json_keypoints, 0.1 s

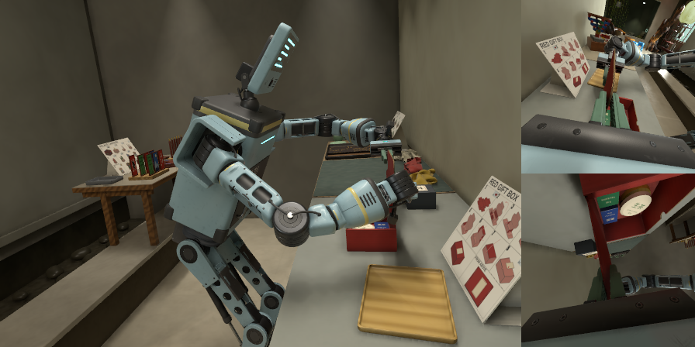R 577 -62 176, -6 91 -40, -100 -7 0, 8. L 570 106 257, 6 -96 -27, -100 -6 1, 9. Base. Camera 535 -1250 546, -31 93 -22, 95 29 -11
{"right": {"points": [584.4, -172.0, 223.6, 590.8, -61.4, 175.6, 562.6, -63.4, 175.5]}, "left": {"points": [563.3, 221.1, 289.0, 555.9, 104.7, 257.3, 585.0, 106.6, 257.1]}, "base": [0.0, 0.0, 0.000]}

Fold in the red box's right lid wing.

{"right": {"points": [584.1, -172.3, 223.5, 589.9, -61.8, 175.4, 564.5, -63.5, 175.4]}, "left": {"points": [560.9, 248.8, 289.0, 546.1, 131.8, 257.4, 591.2, 134.9, 257.0]}, "base": [0.1, -0.1, 0.000]}
